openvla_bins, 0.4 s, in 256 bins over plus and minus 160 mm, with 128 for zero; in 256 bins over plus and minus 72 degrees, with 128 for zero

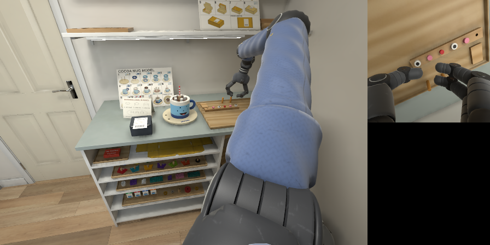R 371 -195 1152, -14 78 61, -95 -29 15, 24, tips 0 -24 159, 15 22 160, -15 22 160. Base. Head -60 32. Camera 559, 0 -85 -53

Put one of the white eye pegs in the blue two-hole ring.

148 147 148 122 158 140 40 128 128 128 128 128 128 128 128 128 128 128 128 128 128
